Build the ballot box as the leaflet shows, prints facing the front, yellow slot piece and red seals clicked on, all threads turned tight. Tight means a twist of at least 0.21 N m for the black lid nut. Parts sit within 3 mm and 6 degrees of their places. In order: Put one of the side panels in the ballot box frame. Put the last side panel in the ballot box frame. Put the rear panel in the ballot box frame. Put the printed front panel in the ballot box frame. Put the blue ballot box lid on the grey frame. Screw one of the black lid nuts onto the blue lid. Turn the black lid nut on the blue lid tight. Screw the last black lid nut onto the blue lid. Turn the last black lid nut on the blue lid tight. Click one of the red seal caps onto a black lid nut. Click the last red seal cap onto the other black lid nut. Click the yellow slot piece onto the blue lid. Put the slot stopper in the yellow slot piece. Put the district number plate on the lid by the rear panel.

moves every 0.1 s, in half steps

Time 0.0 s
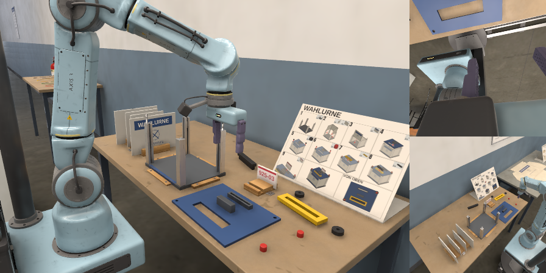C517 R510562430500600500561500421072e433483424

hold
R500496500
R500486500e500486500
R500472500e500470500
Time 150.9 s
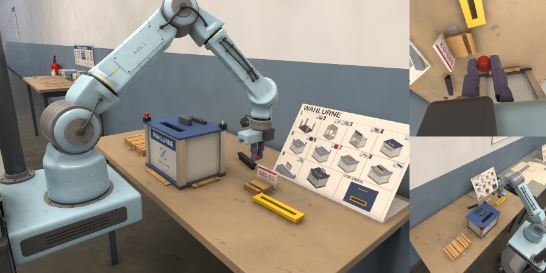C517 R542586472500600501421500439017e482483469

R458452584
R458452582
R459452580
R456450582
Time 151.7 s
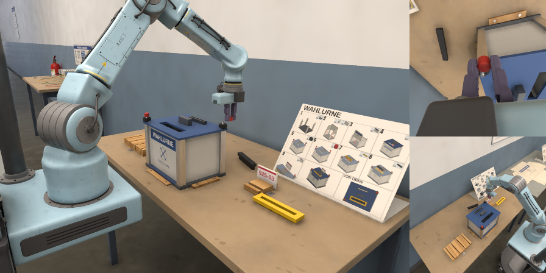C517 R523565508500600500421500439017e458474480

R467464568
R476488547
R488512524e489510518
R496528512
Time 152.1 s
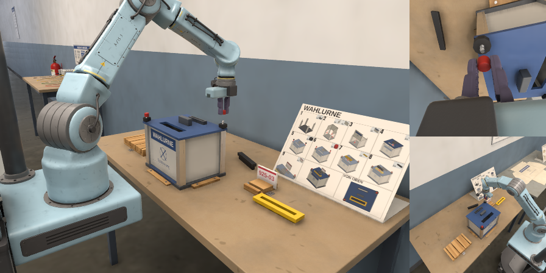C517 R518564517499600500421500439017e453475484

R499532504
R500520500
hold
hold
hold
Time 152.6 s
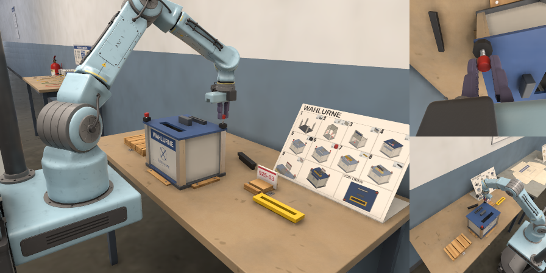C517 R518567517499600500421500439017e454477486

R500506498
R500510498
R500514500
R500514500
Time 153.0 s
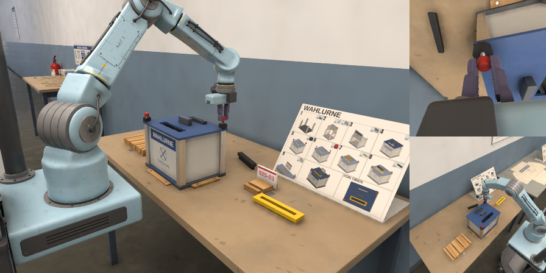C517 R518569517499600500421500439017e454477486

R500510500
hold
hold
R500498500
R500500500
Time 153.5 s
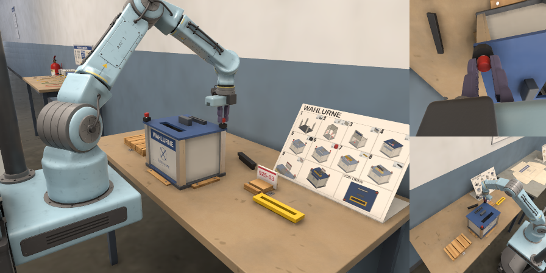C517 R518570517499600500421500439017e455478487

R500506500
R500512500
R500514500
R500516500
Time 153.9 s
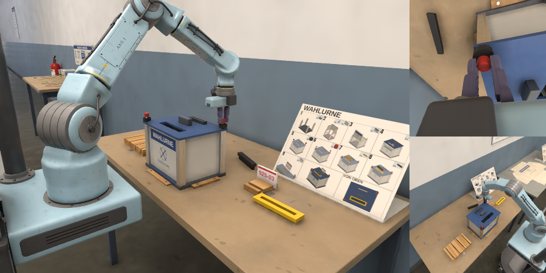C517 R518571517499600501421500439017e455478487

R500518500
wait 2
R500506500
R500498500
R500496500
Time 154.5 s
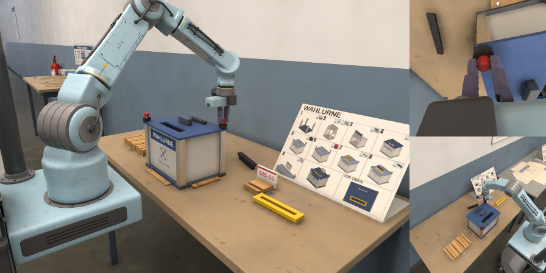C517 R518571517499600500421500439017e455478487

hold
hold
R500496500500500500510
R500496500500500500509
hold
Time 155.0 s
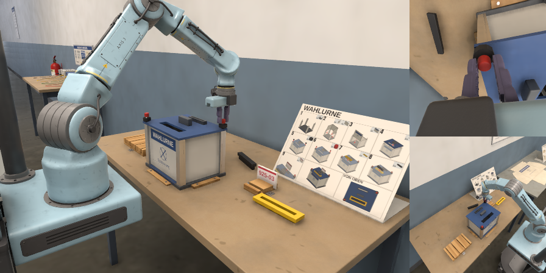C517 R518571517499600501421500439025e455478487

hold
hold
hold
R502484500
R504466503
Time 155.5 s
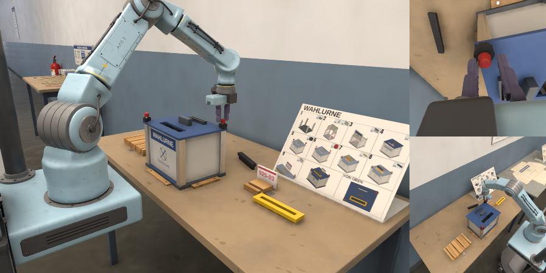C517 R519568517499600500421500439026e455478487

R504452501
R505454495500500500531
R513480482
R523512467
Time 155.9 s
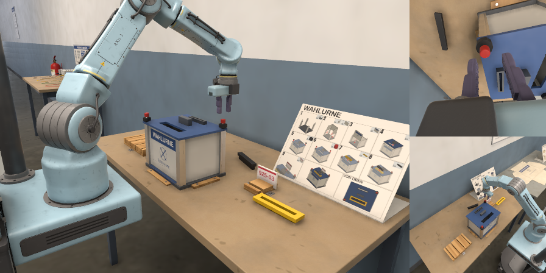C517 R521562514500600501421500439038e454475483

R536542451
R542558438
R548564431500498500500
R550564429
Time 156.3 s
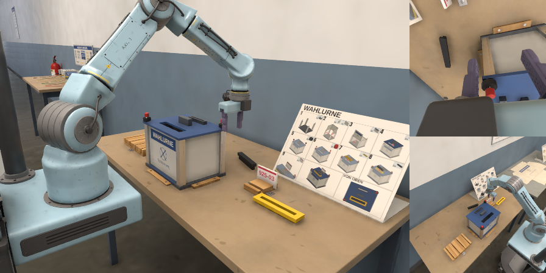C517 R531574501499600500422500438057e464478482

R550562431
R548564429
R548564431
R550562431
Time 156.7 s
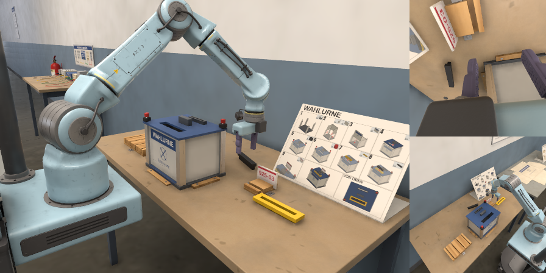C517 R542588486499600501421500438057e477485478

R550562431500498500500
R548564429
R548564431
R550562431500498498500
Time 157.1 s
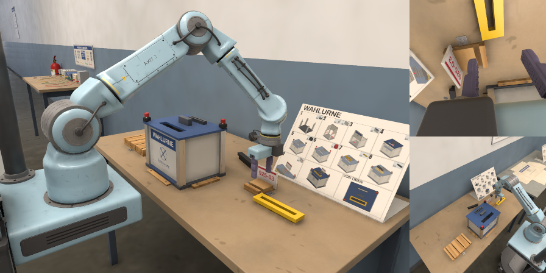C517 R553603470499600501422500437057e491495471

R547560433
R545558436
R534544453
R521528469
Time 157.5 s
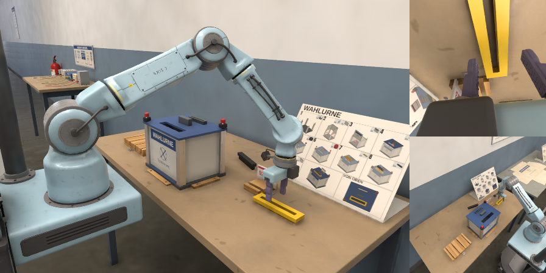C517 R562614458500600501423500437057e503505464

R508512487
hold
R500500500
hold
R500502500
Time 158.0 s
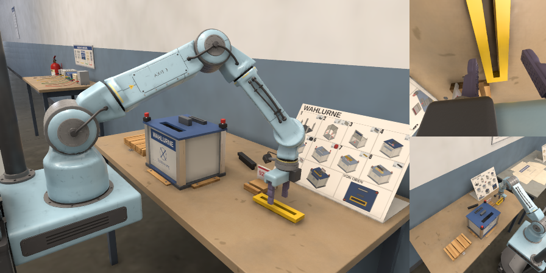C517 R562615457500600501423501437057e504506462

R498516502
R498530502
R498534500
R498528498
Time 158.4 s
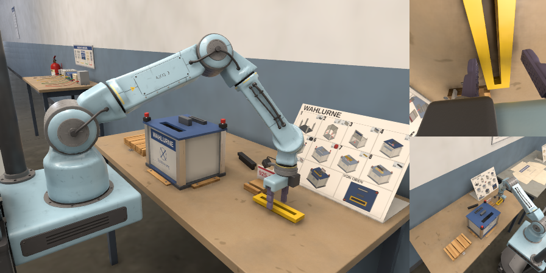C517 R562620457500600501423501437057e506510463

R496518497
hold
R500500500
R500500500500498500460
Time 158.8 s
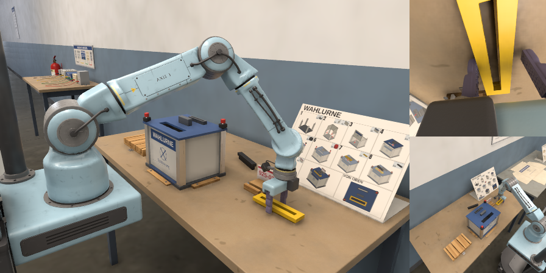C517 R561622457500600501422501437057e506511462

R500500500500498500460
R500500500500500500460
R500500500500500500460
R500500500500500500490
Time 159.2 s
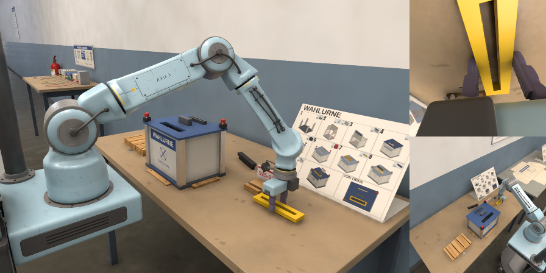C517 R562622457500600501423501436043e506511462

R500500500500500500490
R500500500500500500490
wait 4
R500482500
R500460500
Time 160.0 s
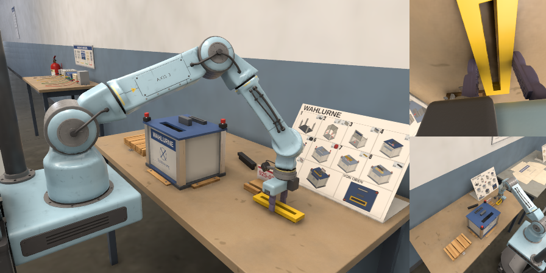C517 R562621457500600501423501436043e506510462

R500430500502502500500
R500408500502502500500
R498394502
R493390505502500498500
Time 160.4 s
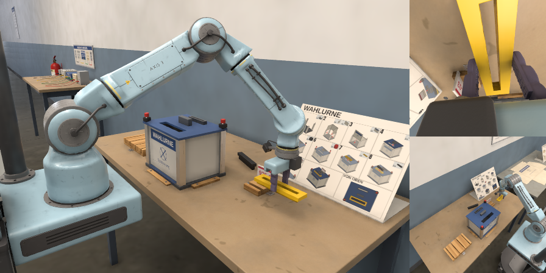C517 R561602457500600502423501437043e499498461

R482394513
R466404525502502498500
R447420540
R431438552502500498500
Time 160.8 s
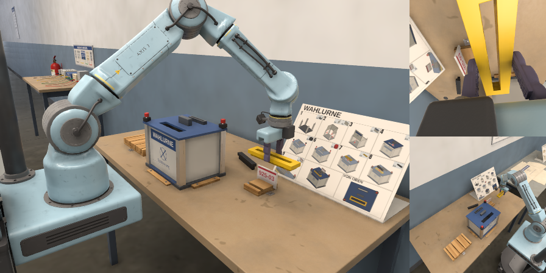C517 R556583461502600504422504438043e486482462

R422458558e425452528
R417470564
R415476565502502500500
R415476563502502498500
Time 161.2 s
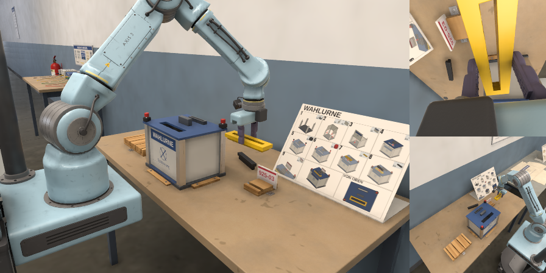C517 R536573476503600505422505438043e470472467

R415476563
R415478565502500500500
R415478563
R415476563502500498500
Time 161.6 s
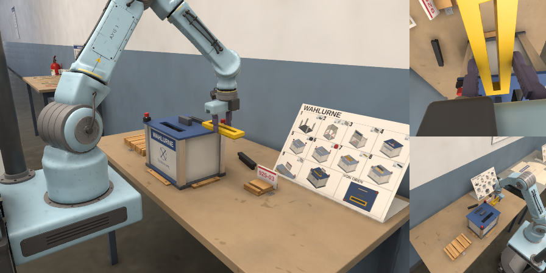C517 R517568490504600506421507439043e454465469

R415476565
R415476565
R415476563502502498500
R413476565
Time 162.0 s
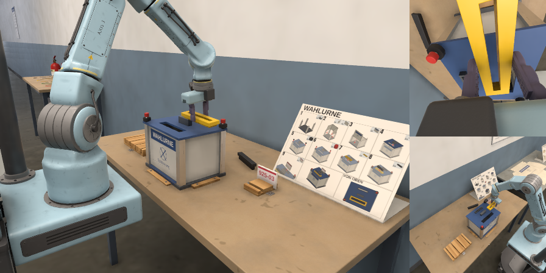C517 R497563504505600507421509439043e438460469

R415476563
R417478564502500500500
R426486557502500498500
R440500547
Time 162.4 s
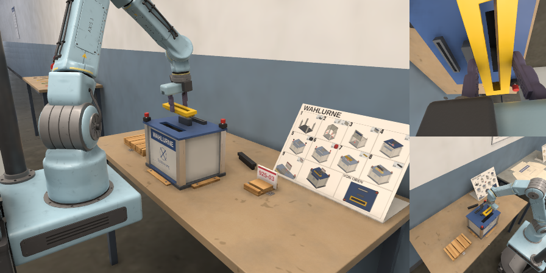C517 R479558517506599508421510440043e427459469

R461534530502500498500
R481560515
R495560505
R500544500
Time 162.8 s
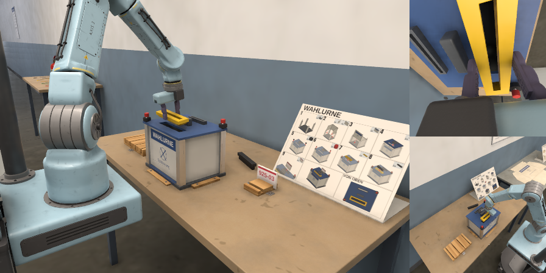C517 R474568521507599509421511440043e426462475

R498522498
R500506498
hold
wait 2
R500502502
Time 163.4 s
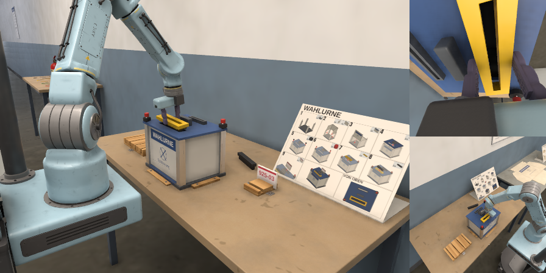C517 R473571521507599509421511440043e427463477

R499506504500500498500
R500508502
R500508500
R500504498
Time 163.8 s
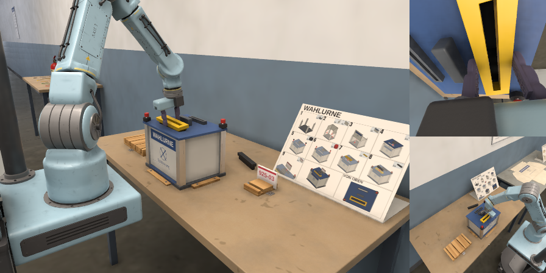C517 R473573522508599510421512440043e427464478

R500504498498500502500
R500508498491500509500
R502514502483500516500
R502512502486500512500
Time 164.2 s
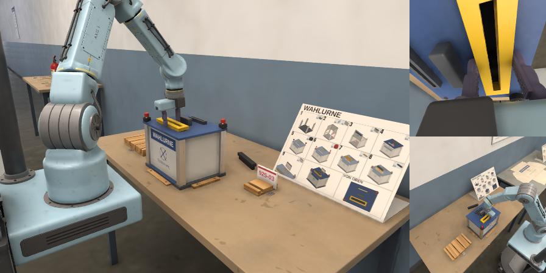C517 R473575522502600503421503439043e428467482

hold
hold
R500504500
R500510500
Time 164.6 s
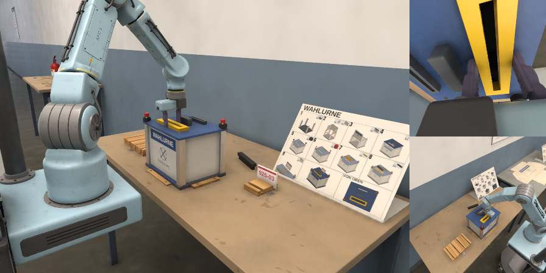C517 R474576522500600500421500439043e429468483

R500516500
R500522500
R500522500
hold
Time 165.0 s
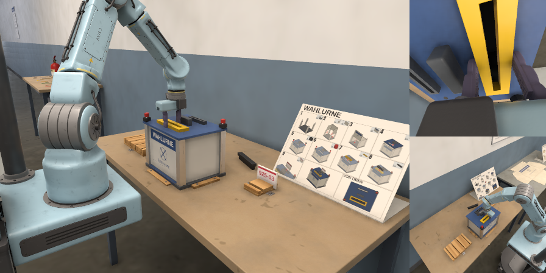C517 R474576522499600500421500439043e429468483

hold
R500508502
R500498502
R500494502
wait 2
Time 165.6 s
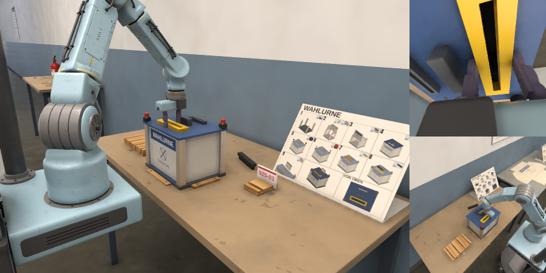C517 R474576522500600500421500439043e429468483

R500494502500500500510
R500494502500500500509
hold
hold
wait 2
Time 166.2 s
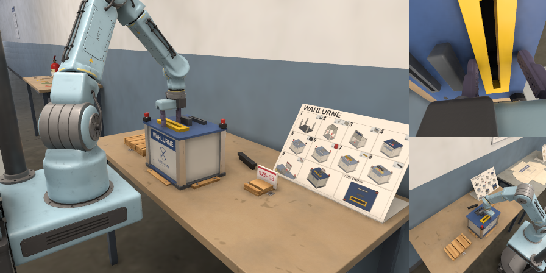C517 R473575522500600500421500439052e429468483

R502488500
R506470503
R506452503500502500500
R510446504500504500486
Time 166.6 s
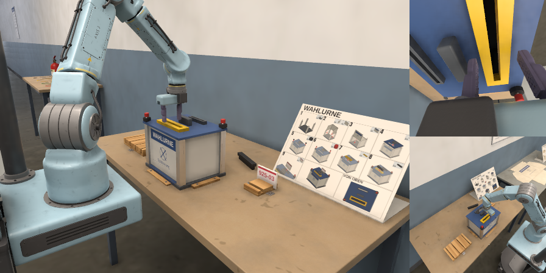C517 R474569522500600500420500440052e428465480

R529462509500504500500
R552486514500506500500
R577502523500506500500
R591506529500506500500
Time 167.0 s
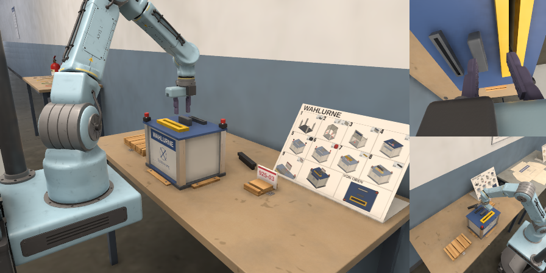C517 R485564526500600500418500443038e433468482

R598508530500508500500
R598508530500508500500
R597506528500508498500
R599508528502508498500
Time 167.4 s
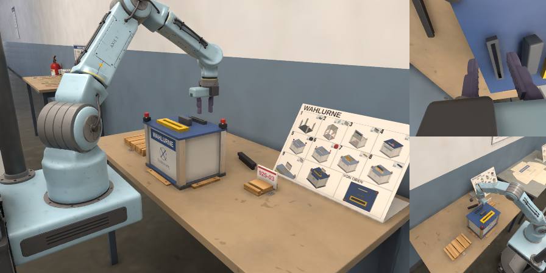C517 R507566532499600500415499448038e447478491

R598508530502508500500
R600508530500508500500
R598512530500508500500
R595520529500508498500
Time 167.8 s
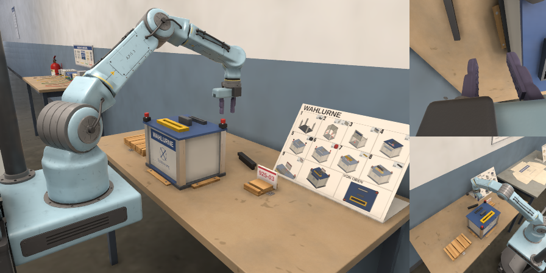C517 R528568539499600500412499453038e464493496

R589538526502508498500
R577558525502510500500
R558578519500510500500
R538592514500510498500
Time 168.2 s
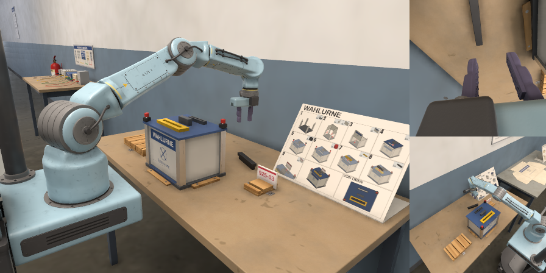C517 R545579544499600500408499460038e480515498

R519600507502508498500
R508602503502508498500
R502600500500508500500
R500594502500506500500
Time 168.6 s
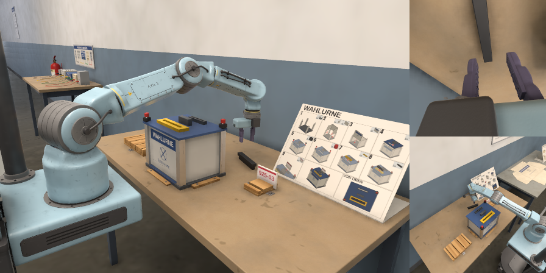C517 R548599545499600500406499466038e484529499

R500570500502506500500
R498542500
R500520500
hold
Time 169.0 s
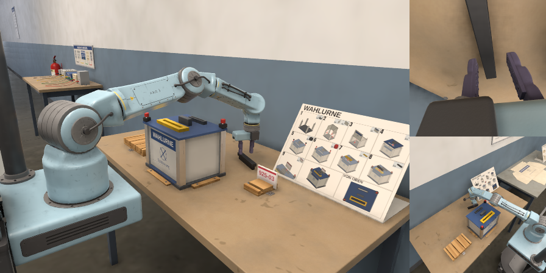C517 R548613545499600501405499469038e485535500

hold
hold
R500508500
R498518500
